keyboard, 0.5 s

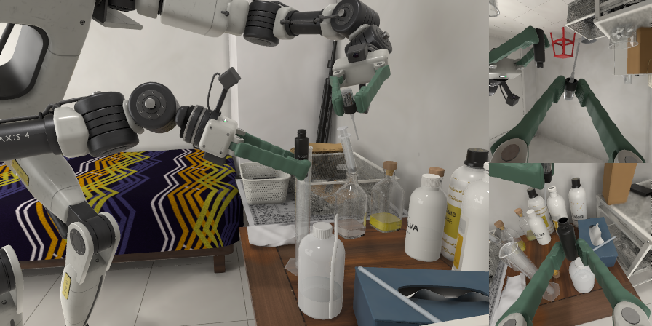R 86 153 546, 92 39 -4, -4 0 -100, 21. L 172 54 567, -38 37 -84, 86 -18 -47, 19. Camera 412, -1 26 97, 100 2 0

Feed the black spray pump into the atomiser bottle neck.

R> x21 L> a53 r45 s12 k11 e18 j19 x10
